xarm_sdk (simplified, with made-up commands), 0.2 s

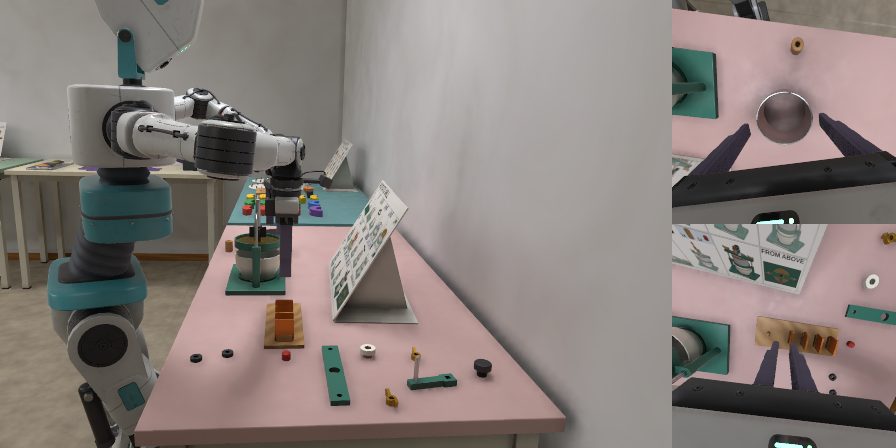R 334 -306 118, 0 0 -100, -34 -94 0, 20. L 495 201 91, 0 0 -100, 10 99 0, 128. Base. Camera -62 -1310 474, 45 87 -23, 89 -45 4
right.set_servo_cartesian([333.8, -305.5, 118.2, -179.9, 0.1, -20.2])
right.set_gripper_position(134)
left.set_servo_cartesian([495.5, 200.8, 91.3, -179.9, 0.0, 174.1])
left.set_gripper_position(847)
base.move(0.0, 0.0, 0.0)

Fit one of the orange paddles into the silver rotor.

right.set_servo_cartesian([331.6, -323.1, 92.2, -179.8, 0.1, -21.1])
left.set_servo_cartesian([495.6, 200.9, 91.1, -180.0, 0.1, 174.1])
